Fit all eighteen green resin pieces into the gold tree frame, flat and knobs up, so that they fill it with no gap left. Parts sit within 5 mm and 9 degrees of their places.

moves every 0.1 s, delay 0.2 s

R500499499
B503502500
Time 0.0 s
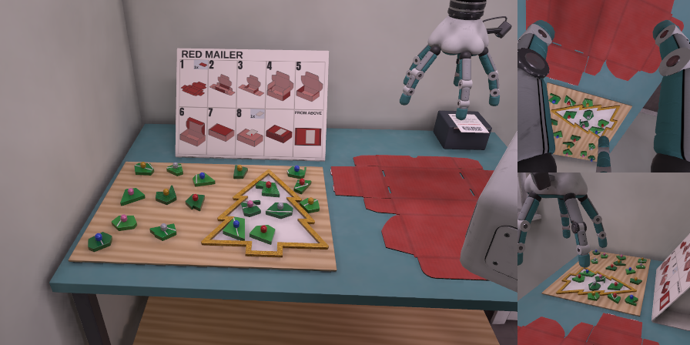C533 R594583452500600500439500421158t500410647i585472647m553573647r447573647l415472647e594442387

B510507500
B519515500
B529522500
B537528501
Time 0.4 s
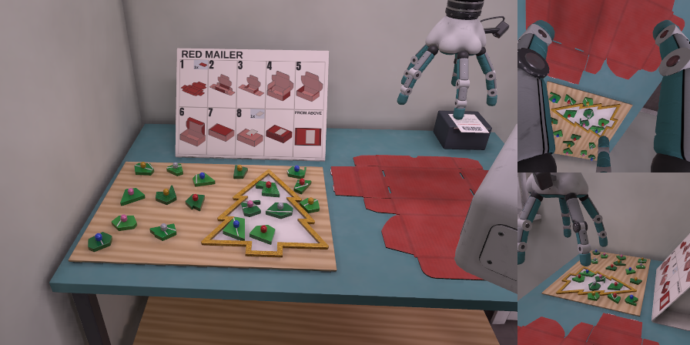C533 R591583452500600500439500421158t500410647i585472647m553573647r447573647l415472647e592442387

B543532501
B547535500
B550537500
B550538501
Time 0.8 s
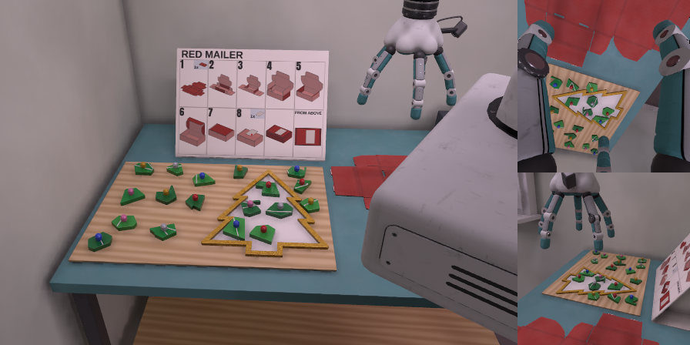C533 R566583452500600500439500421158t500410647i585472647m553573647r447573647l415472647e567442387

B549536501
B545533500
B539529500
B531524501
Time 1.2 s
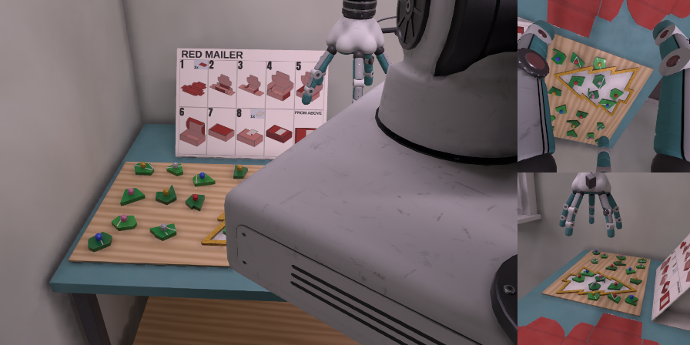C533 R543583453500600500439500420158t500410647i585472647m553573647r447573647l415472647e547442387

B523517501
B514510500
hold
hold
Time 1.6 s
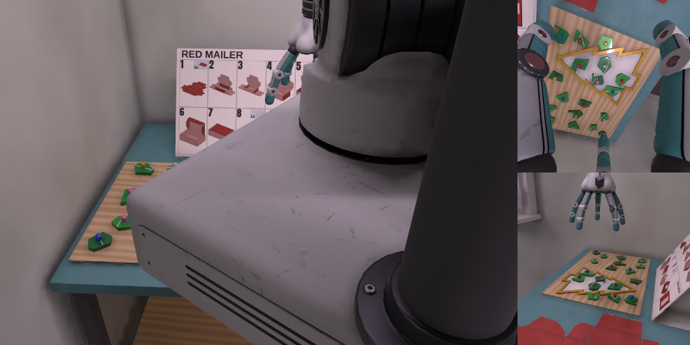C533 R527583453500600500440500420158t500410647i585472647m553573647r447573647l415472647e529442387

hold
hold
hold
hold
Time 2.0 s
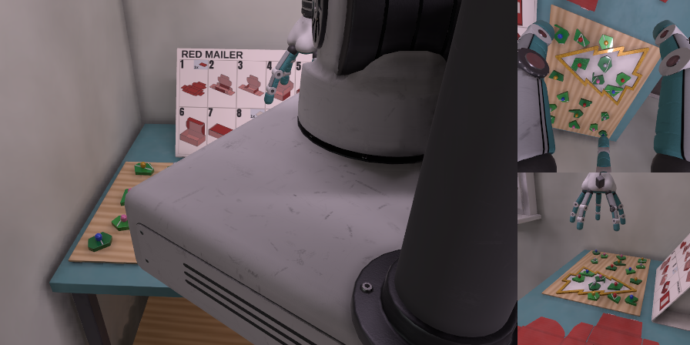C533 R527583453500600500439500420158t500410647i585472647m553573647r447573647l415472647e527442387

hold
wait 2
R500501499
R500506499e500507500
R500512499e500514499
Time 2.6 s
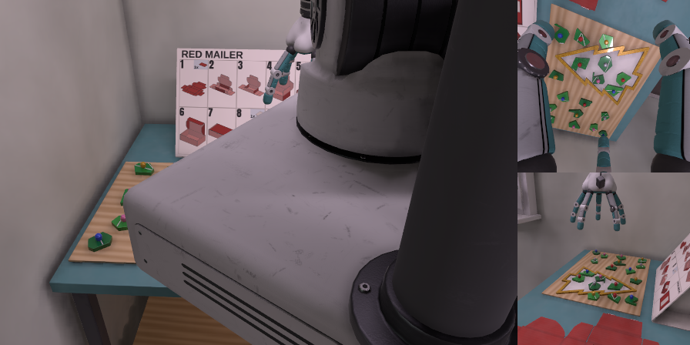C533 R527583453500600500439500420158t500410647i585472647m553573647r447573647l415472647e527442388

R500518499e500519499
R500522499e500521501
R501526499e500524504
R501524499e500523502
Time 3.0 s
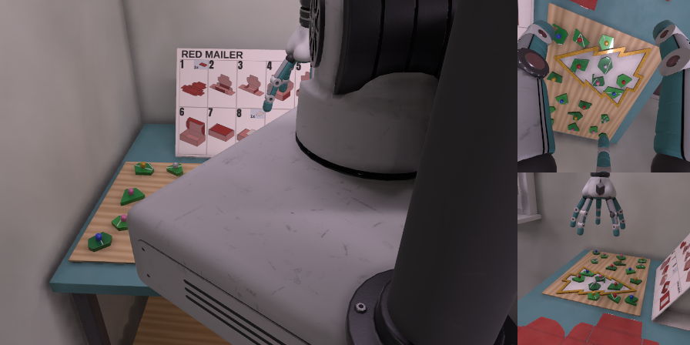C533 R527589453500600500439500420158t500410647i585472647m553573647r447573647l415472647e527450388

R500522499e500522501
R500520499e500521500
R500519499e500521500
R500519499e500521500
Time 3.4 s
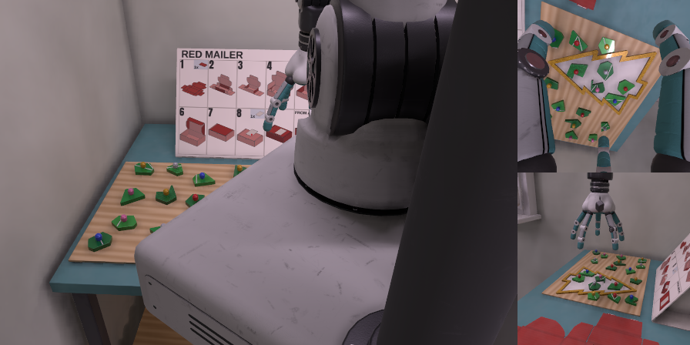C533 R527599453500600500439500420158t500410647i585472647m553573647r447573647l415472647e527457389

R500520499e500521500
R500521499e500522501
R501520499e500521500
R501519500e500520499
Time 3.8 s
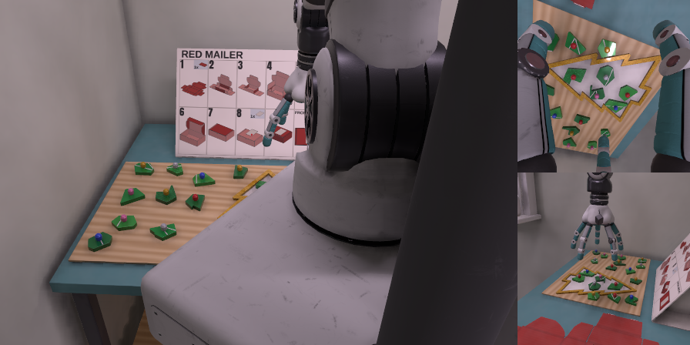C533 R527609453500600500439500420158t500410647i585472647m553573647r447573647l415472647e527468389

R500520499e500521500
R500520499e500521500
R500520499e500521500
R500519500e500521500
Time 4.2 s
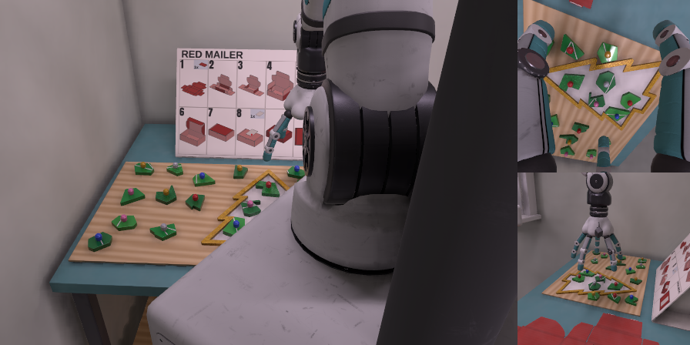C533 R527617453500600500439500420158t500410647i585472647m553573647r447573647l415472647e527475389

R500519499e500521500
R500518499e500520499
R500515499e500518497
R501509499e500514496
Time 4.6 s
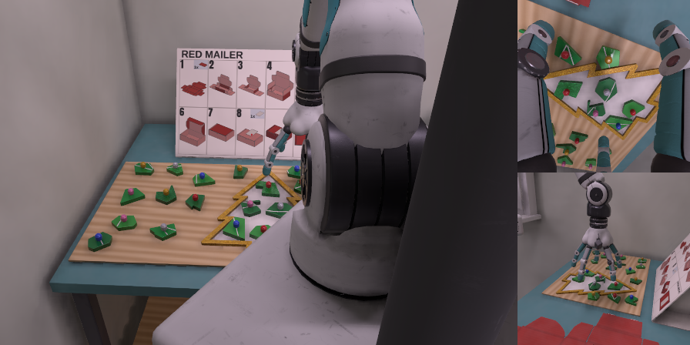C533 R527626453500600500439500420158t500410647i585472647m553573647r447573647l415472647e527484389

R501504499
hold
hold
R497499498t500503500i497501500m498497500r502497500l503501500
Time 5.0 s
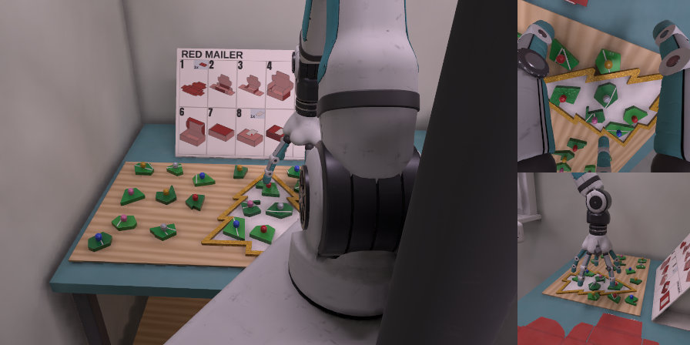C533 R527630453500600500439500420158t500410647i585472647m553573647r447573647l415472647e527490387

R493499496500501500500t500507500i493502500m496494500r504494500l507502500
R489498493t500510500i491503500m494492500r506492500l509503500
R487498492500502500500t500511500i490503500m494492500r506492500l510503500
R486498491t500509500i490503500m494492500r506492500l510503500
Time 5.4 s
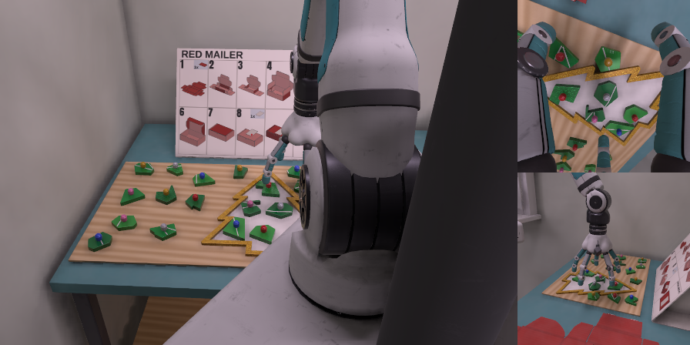C533 R525630452500600500439500421157t500413647i582473647m551570647r449570647l418473647e527489387

R486499491500502500500t500506500i490503500m494492500r506492500l510503500
R486498492t500505500i490504500m494491500r506491500l510504500
R486498492500502500500t500505500i490504500m494491500r506491500l510504500
R486498492t500506500i490504500m494491500r507491500l510504500
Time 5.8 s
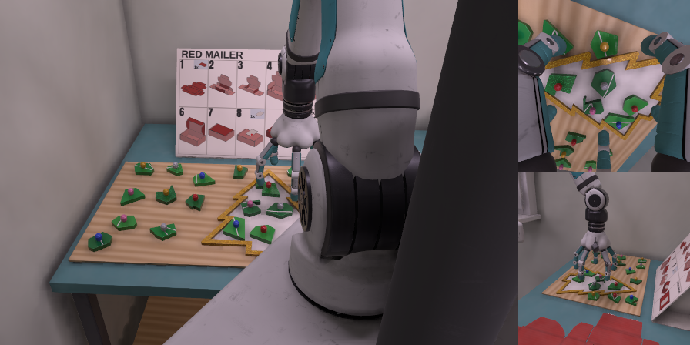C533 R520630449500600500437500422132t500426647i570477647m543560647r457560647l430477647e524488385

R486498492500502501500t500507500i489503500m493491500r507491500l511503500
R487498492500502501500t500508500i489503500m493491500r507491500l511503500
R487498491500502500500t500509500i489503500m493491500r507491500l511503500
R486498492t500509500i489504500m493491500r507491500l511504500
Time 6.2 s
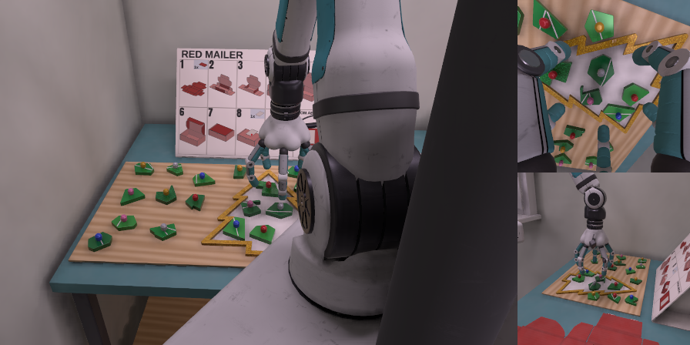C533 R513629446500600500435500424110t500432647i558481647m536549647r464549647l442481647e522487382

R486497492500501500500t500509500i489504500m493491500r507490500l511504500
R486498492500502501500t500509500i489504500m493490500r507490500l511504500
R486498492500502501500t500509500i488504500m493490500r507490500l512504500
R487498492500502500500t500510500i488504500m493490500r507490500l512504500
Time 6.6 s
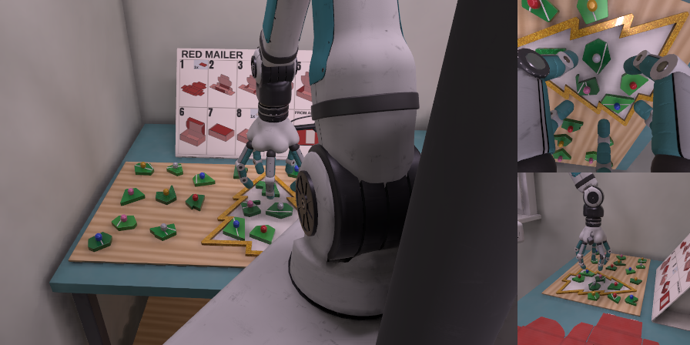C533 R507628443501600500433500426086t500443647i545485647m528539647r472539647l455485647e520486380

R486498492500502500500t500511500i488504500m493490500r507490500l512504500
R486498492500502500500t500511499i488504499m493490499r507490499l512504499
R486497492t500511499i488504499m493490499r507490499l512504499
R487498492500502500500t500511500i494502500m496495500r504495500l506502500
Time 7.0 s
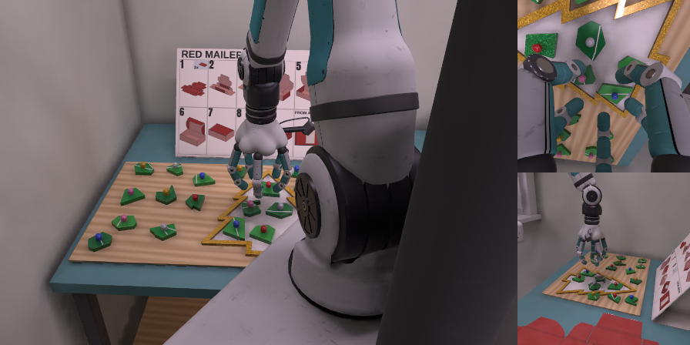C533 R500627439500600500431500428056t500457647i530490647m519526647r481526647l470490647e517485377

R487498492t500512500i495501500m497496500r503496500l505501500
R487498492500502501500t500511500i497501500m497497500r502497500l503501500
R486498492t500509500i499500500m499499500r501499500l501500500
R486498492500502500500t500506497i488504495m493490495r507490495l512504495
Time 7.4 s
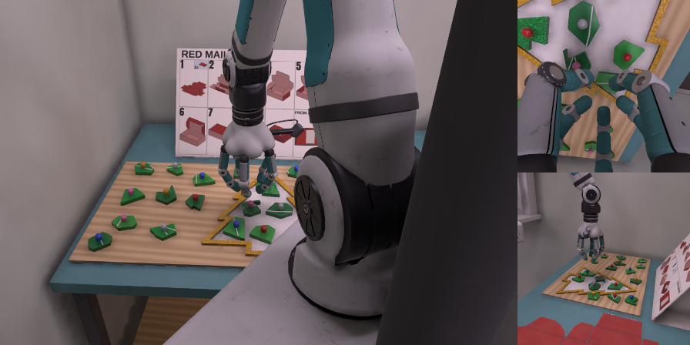C533 R494627436501600500429501430035t500471647i522493647m514519647r486519647l478493647e515484375

R487497492500502500500t500501500i499500500m499499500r501499500l501500500
R489498493t500502500
R492499495t500505498i495502497m497496497r503496497l505502497
Rt500499501i502499501m501502501r499502501l498499501
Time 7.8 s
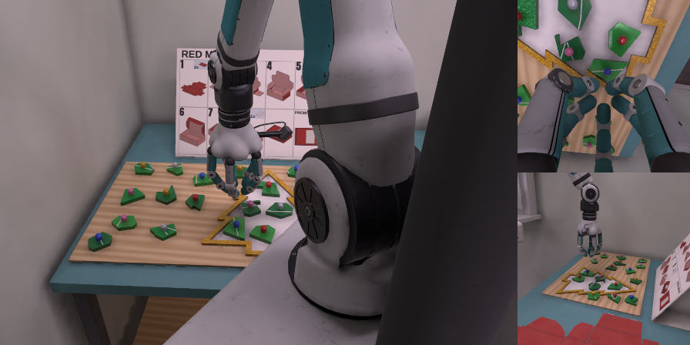C533 R489626433501600500427501432021t500478645i515495645m510513645r490513645l485495645e514484374

R500499499t500499501i501500501m501501501r499501501l499500501
R501499500500501500500t500504499i495502498m497496498r503496498l505502498
Rt500500501i503499501m502502501r498502501l497499501
Rt500500501
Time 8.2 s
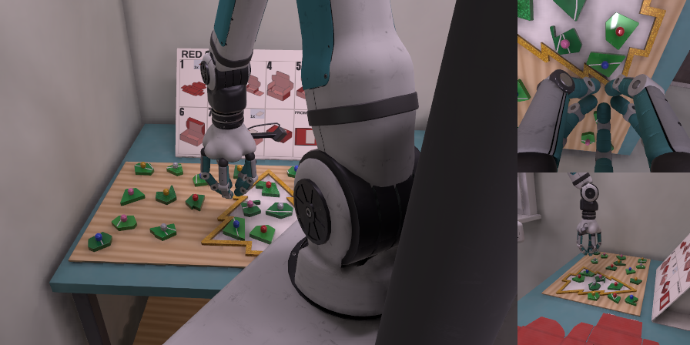C533 R487626431500600500427500432023t500478646i517494646m511515646r489515646l483494646e513484373

hold
hold
R501499499
hold
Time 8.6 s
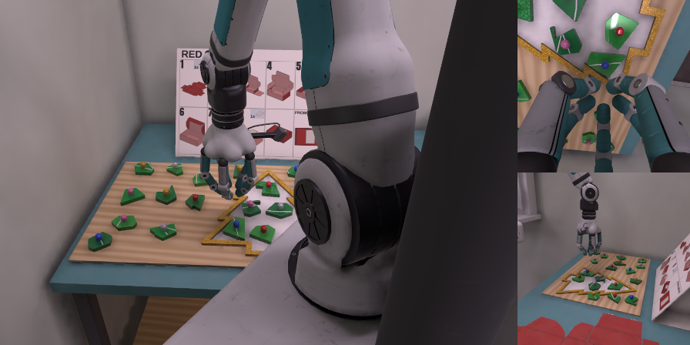C533 R487626431500600500426501432025t500479647i519494646m512516646r488516646l481494646e513484373

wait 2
R504522499
R507545499
R506549499
R504538500t500503499i499500500m499499500r501499500l501500500
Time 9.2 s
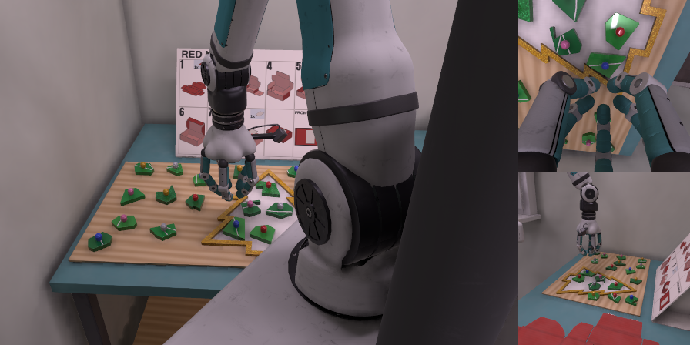C533 R487629431500600500426501432025t500479647i519494646m512516646r488516646l481494646e512485376

R502524499t500506499i496501500m497496500r503496500l504501500
R501513499t500506500
R501505499i495502500m497496500r503496500l505502500
Rt500504500i495502500m497496500r503496500l505502500
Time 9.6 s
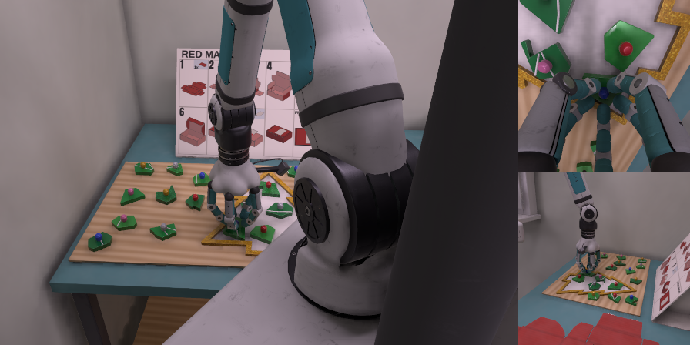C533 R489646431501600500426500432022t500482646i519494647m511516647r489515647l481494647e507493388

Rt500505500i495502500m497496500r503496500l505502500
R500499500t500505500i495502500m497496500r503496500l505502500
Rt500500499i495502500m499499500r500500499l501500500
Rt500503498i495501497m497496497r503496497l505501497
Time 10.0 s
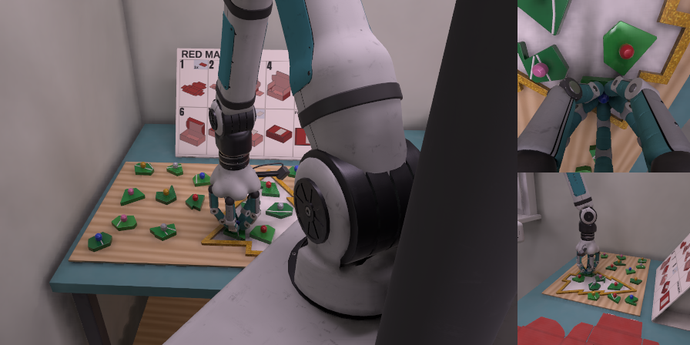C533 R489648431500600500426500432012t500487647i513496647m508511647r492511647l486496647e507494389

Rt500505497i494502496m496494496r504494496l507502496
R501499500l507502496
R501493500
R501486499
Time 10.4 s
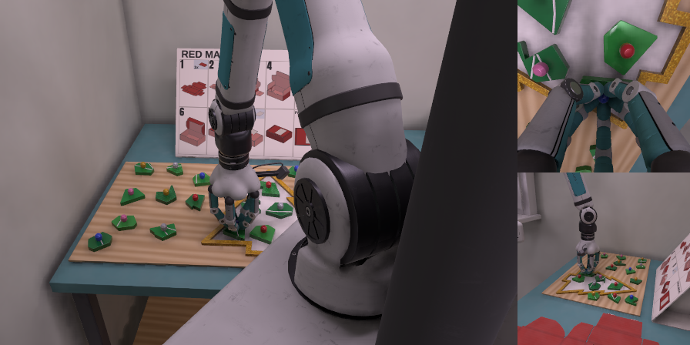C533 R489648431500600500426501432010t500487647i512496647m507511647r492511647l487496647e507494389

R501476498500502501500
R500470499500506501500
R500475498500513500500
R499485497499522500500
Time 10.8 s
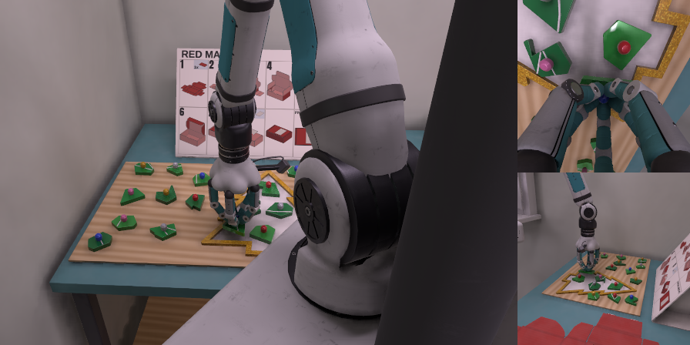C533 R489642431500600501426500433010t500488647i512496647m508510647r492511647l488496647e509490385

R498491497499531500500
R498493496500537500500
R498495496500540500500
R498497496500541500500
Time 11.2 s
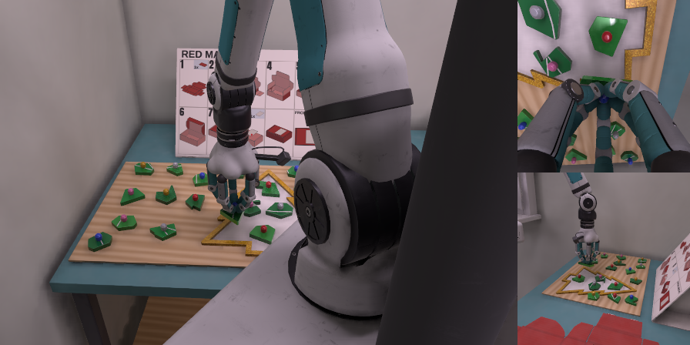C533 R488635430500600500409500459010t500488647i512496647m508510647r492511647l488496647e511487379

R499499496500540500500
R499501495500540500500
R499503495500541500500
R498505496500540500500
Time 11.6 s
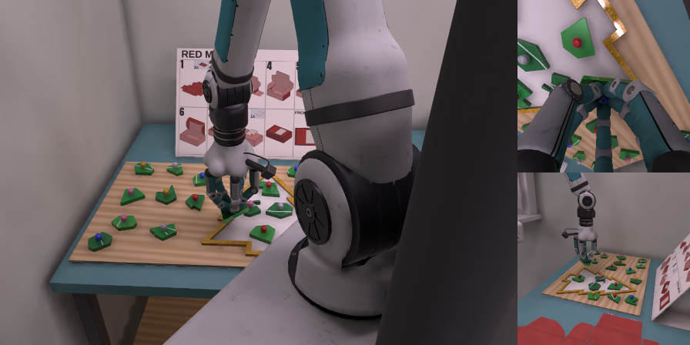C533 R487633428500600500403500525010t500488647i512496647m508510647r492511647l488496647e511486377

R498507497500534501500
R499510497500527501500
R500516497500517500500
R501520499500507500500
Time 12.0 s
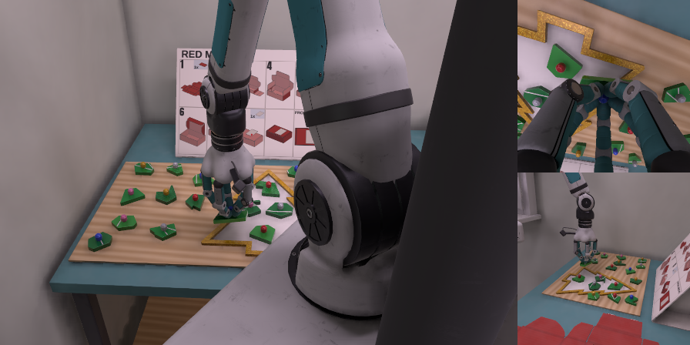C533 R486636427500600500426500568010t500488647i512496647m508510647r492511647l488496647e510487378

R501514500500502500500
hold
hold
hold
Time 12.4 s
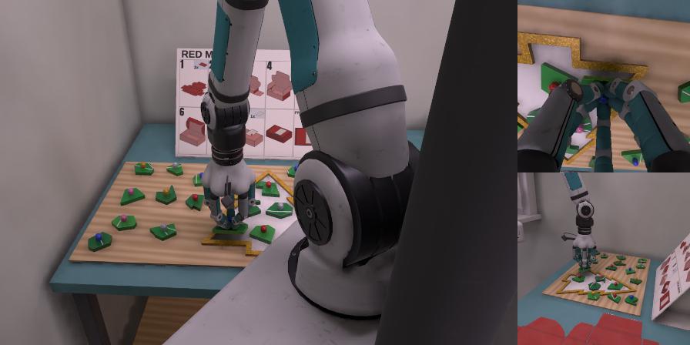C533 R486643426500600500438500579010t500488647i512496647m508510647r492511647l488496647e507490384

R500502499500499501500
R500506499500498501500
R500508500
R500508500i494501497l506503497
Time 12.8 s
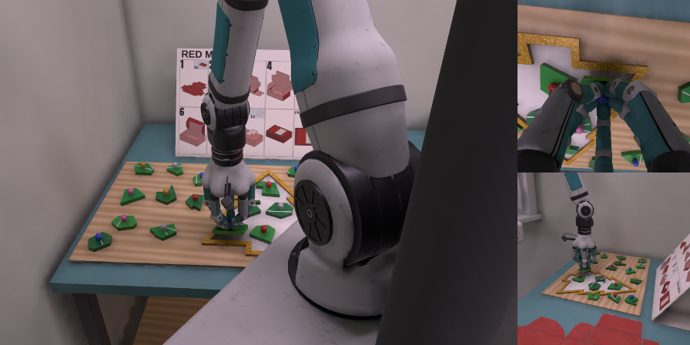C533 R486643426500600500438500578010t500488647i512496647m508510647r492511647l488496647e507490384

R499506499
R498504498
R499502498
R500501499
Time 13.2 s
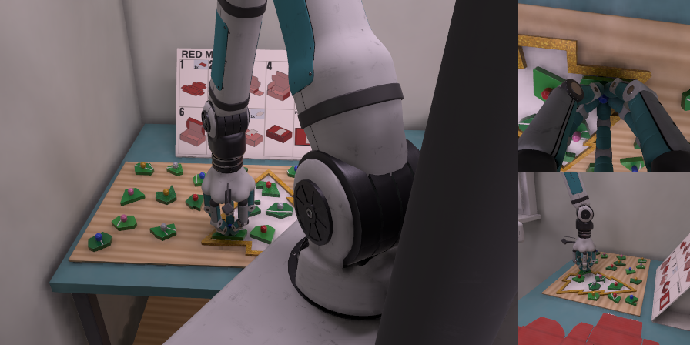C533 R485647426500600500437500577010t500488647i512496647m508510647r492511647l487496647e505492386

hold
hold
Rt500503498i495501497m497496497r503496497l504502497
Rt500501499i498500499m499499499r501499499l502501499
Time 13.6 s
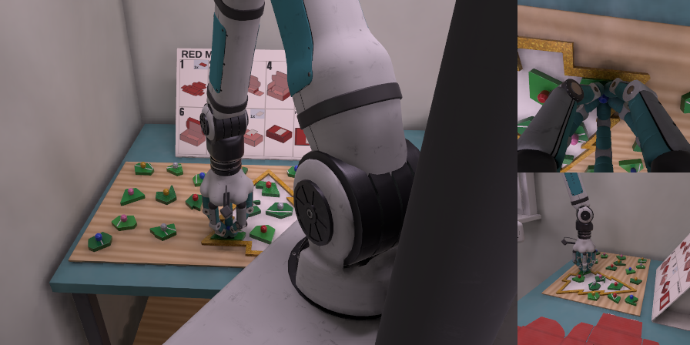C533 R485648426500600500437500577010t500487647i512496647m508510647r492511647l487496647e505493387

Rt500499500i501500500m500501500r500501500l499500500
hold
Rt500499500i501500500m501501500r499501500l499500500
Rt500499500i501499500l499500500
R501497500t500497500i503499500m502502500r498502500l497499500
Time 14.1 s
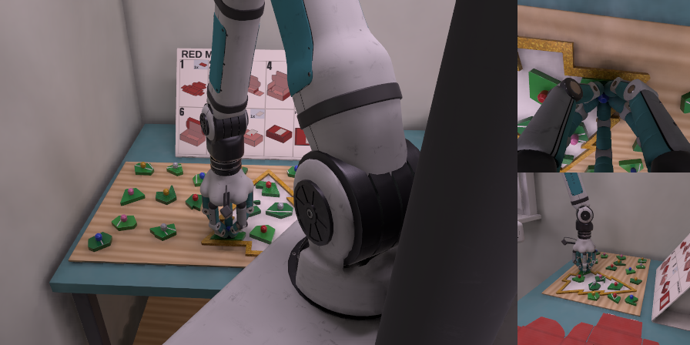C533 R485648426500600500437500577013t500486647i513496647m508512647r492512647l486496647e505493387

R501494500t500496500i504498500m502503500r498503500l496499500
R501487499
R500479500t500500499i501500500m500500499r500500499l500500499
R496471502t500498500i503499500m502502500r499502500l498499500
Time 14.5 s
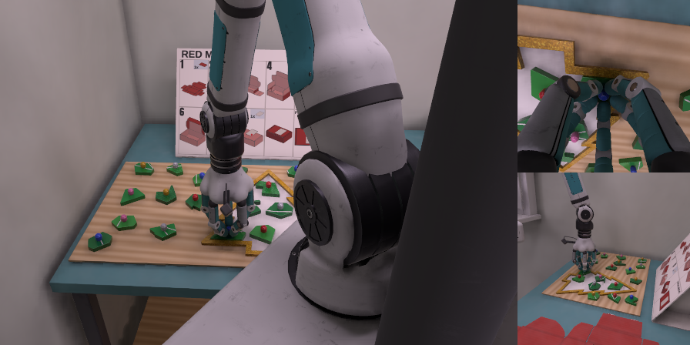C533 R485646426500600500437500577018t500483647i516495647m510514647r490514647l483495647e505492386

R490468506t500497500m502502500
R482475510r498502500l497499500
R476485515
R469492520
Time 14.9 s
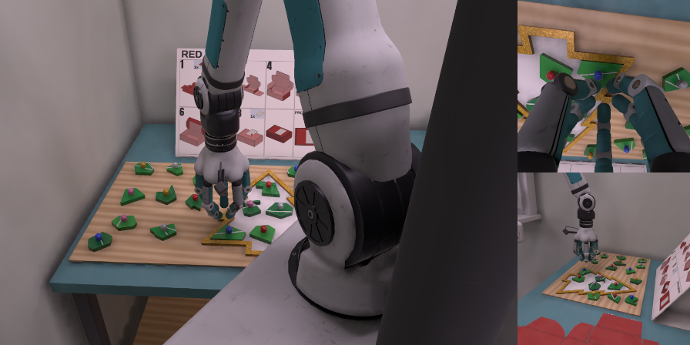C533 R482634428499600500437499578023t500480647i518494647m511515647r489516647l482494647e508487378

R463495523
R459496525500500500500
R459496525
R460497525
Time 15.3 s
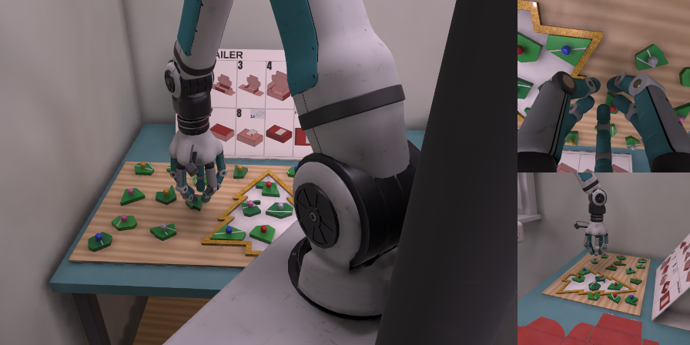C533 R467631437500600500437500577025t500479647i519494647m512516647r488516647l480494647e503489380

R460499525
R459500525
R460502525
R460503525
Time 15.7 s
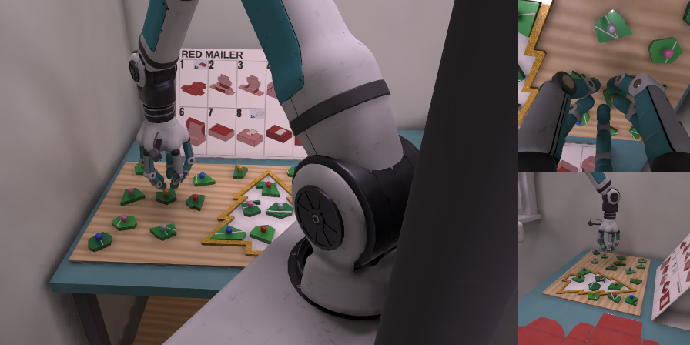C533 R449630448500600500437500577025t500479647i519494647m512516647r488516647l480494647e495497387

R461504524
R466505521
R473505517
R481497512
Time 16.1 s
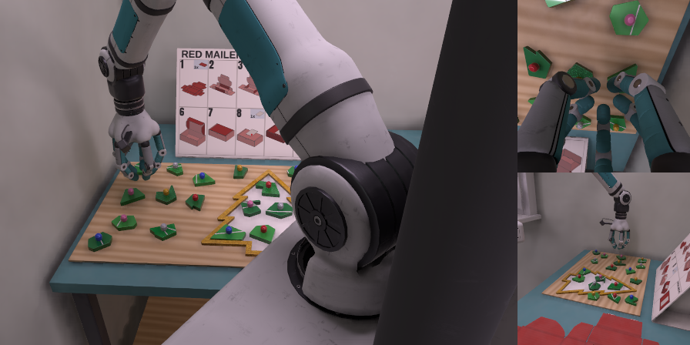C533 R430632459500600500437501577025t500479647i519494647m512516647r488516647l480494647e483510395

R487489508
R493489504
hold
hold
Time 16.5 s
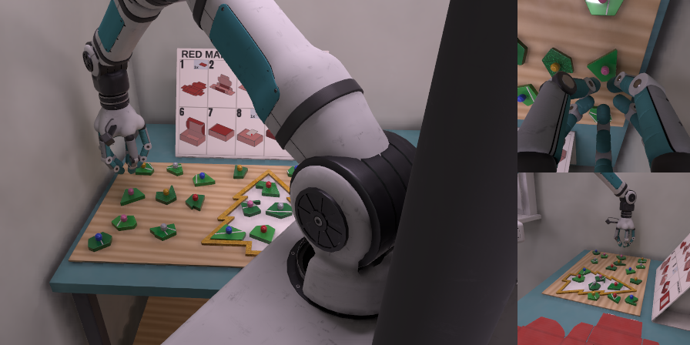C533 R424630463500600500437500577025t500479647i519494647m512516647r488516647l480494647e481514396

hold
R501513497
R501528494
R501536494
R501533497t500502500i497501500m498498500r501499500l502500500
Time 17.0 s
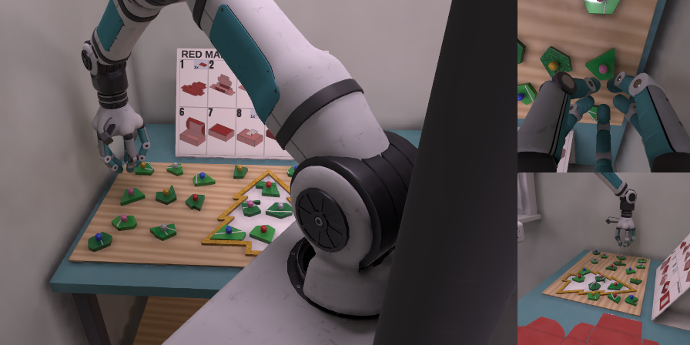C533 R424632463500600500437500577025t500479647i519494647m512516647r488516647l480494647e480515397

R502524499t500506500i494502500m496495500r503496500l505501500
R501514499
R501505500t500506500i494502500m496495500r503496500l505502500
Rt500506499i494502499m496495499r504496499l506502499
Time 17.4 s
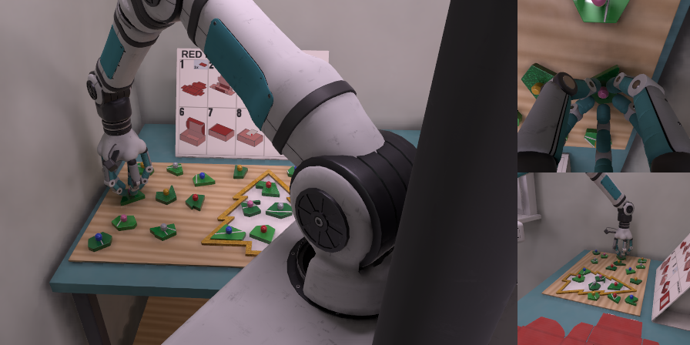C533 R424647461500600500437500577019t500483647i516495647m510514647r489515647l483494647e477522400

Rt500506499i494502499m496495499r504496499
Rt500501500i494502499m499498499r502497500
Rt500503498i494502497m496495497r503496498l505501498
Rt500505497i493502495m495493495r503495496l506502496
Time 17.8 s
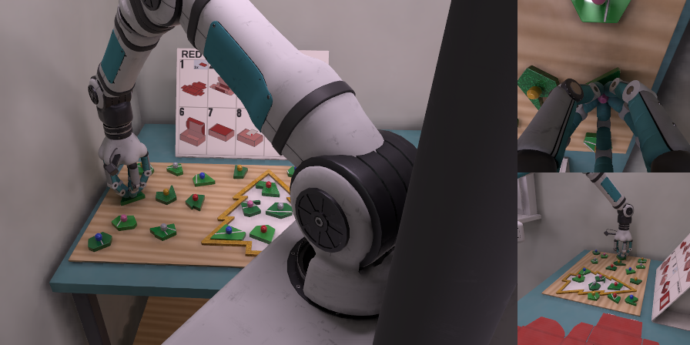C533 R424648461500600500437500577011t500487647i512496648m508511648r492512647l486496647e477522400

Rt500505497
R501498499i494502496m496494496
R501493499
R501486500
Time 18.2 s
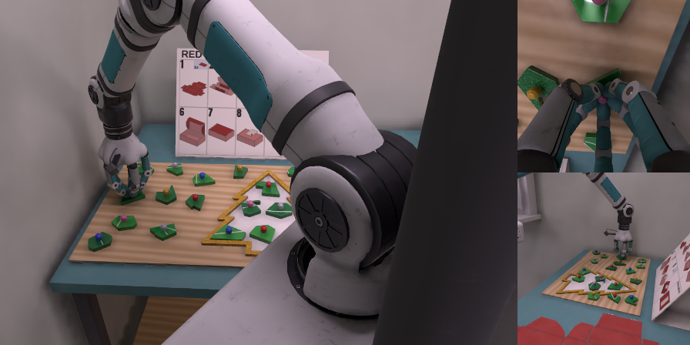C533 R424648461500600500437500577010t500488647i511496647m507510647r492511646l487496647e477522400

R503476499500499500500
R508469497500497500500
R519475493500492500500
R531486489500487500500
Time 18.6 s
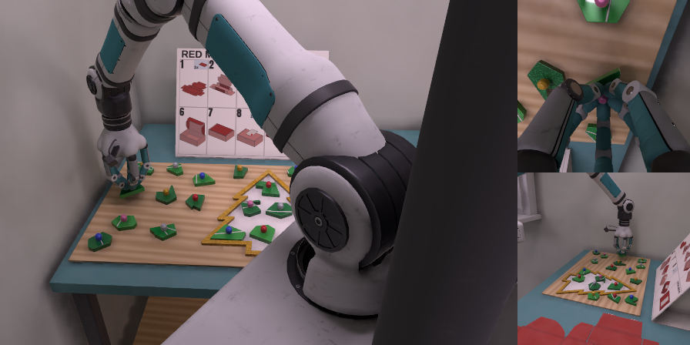C533 R425639460500600500435500576010t500488647i511496647m507510647r492511646l487496646e480516397

R543492484500482500500
R551494481500479500500
R555495480500477499500
R556496480499477499500
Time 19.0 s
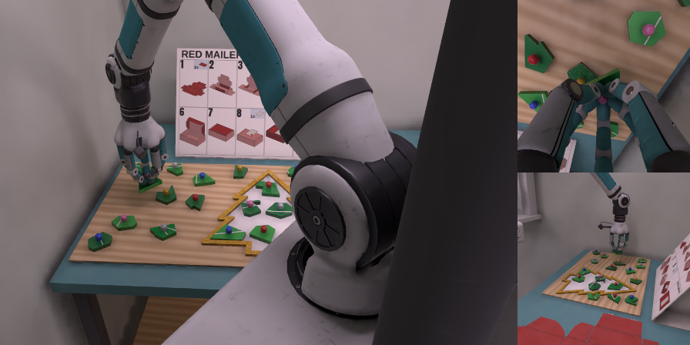C533 R439635455499600501421499561010t500488647i511496647m507510647r492511646l487496646e486508394

R555496480499477499500
R555497480500477500500
R555498479500477500500
R556499479500476499500
